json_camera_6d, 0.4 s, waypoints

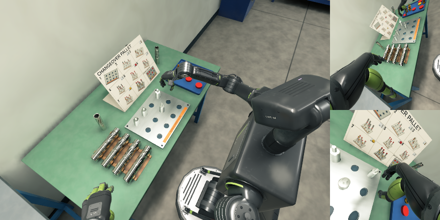R 15 -142 1118, 1 55 83, -78 -51 35, 40, tips 15 19 124, 24 74 125, 6 75 125, -10 40 65, -21 40 59. L -168 305 566, 0 55 84, 25 81 -53, 96, tips 15 12 123, 21 -106 124, 4 -106 125, -13 -107 122, -28 -104 102. Base. Camera 977, 0 -56 -83
{"right": {"position": [0.015, -0.142, 1.118], "rotation": [-0.622, 0.655, -0.430, -0.783, -0.514, 0.350], "gripper": 0.040, "thumb": [0.015, 0.019, 0.124], "index": [0.024, 0.074, 0.125], "middle": [0.006, 0.075, 0.125], "ring": [-0.010, 0.040, 0.065], "little": [-0.021, 0.040, 0.059]}, "left": {"position": [-0.168, 0.305, 0.566], "rotation": [0.967, -0.214, 0.136, 0.253, 0.809, -0.531], "gripper": 0.096, "thumb": [0.015, 0.012, 0.123], "index": [0.021, -0.106, 0.124], "middle": [0.004, -0.106, 0.125], "ring": [-0.013, -0.107, 0.122], "little": [-0.028, -0.104, 0.102]}, "base": [0.000, 0.000, 0.000]}

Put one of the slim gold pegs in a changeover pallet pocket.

{"right": {"position": [0.061, -0.272, 1.171], "rotation": [-0.813, 0.491, -0.312, -0.582, -0.676, 0.452], "gripper": 0.040, "thumb": [0.015, 0.019, 0.124], "index": [0.024, 0.074, 0.125], "middle": [0.007, 0.074, 0.125], "ring": [-0.010, 0.040, 0.066], "little": [-0.022, 0.039, 0.060]}, "left": {"position": [-0.168, 0.305, 0.566], "rotation": [0.967, -0.214, 0.137, 0.254, 0.808, -0.532], "gripper": 0.096, "thumb": [0.015, 0.012, 0.123], "index": [0.021, -0.106, 0.124], "middle": [0.004, -0.106, 0.125], "ring": [-0.013, -0.107, 0.122], "little": [-0.028, -0.104, 0.102]}, "base": [0.000, 0.000, 0.000]}
